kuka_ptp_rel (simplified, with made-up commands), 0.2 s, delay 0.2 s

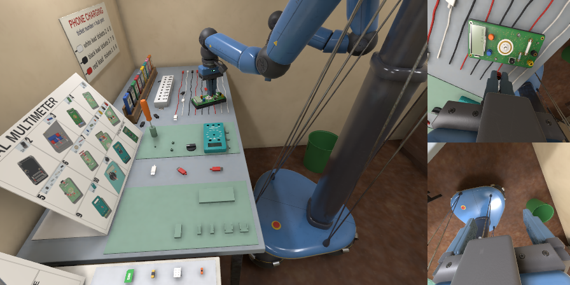R joints 10 -26 131 0 -105 -10, 266 -250 99, 0 -1 -100, 0 -100 1, 94. L joints -33 21 76 0 -98 -11, 488 -44 72, 0 1 -100, -69 -72 0, 9. Torso joints 756. Base. Camera 153 751 509, 30 -70 -65, -93 -36 -4

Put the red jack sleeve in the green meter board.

R: PTP_REL {A1 -0.13, A2 -0.03, A3 0.04, A4 -0.02, A5 0.00, A6 0.12}
L: PTP_REL {A1 -2.44, A2 4.14, A3 -8.64, A4 0.02, A5 4.52, A6 2.43}
L: GRIP(7.3)
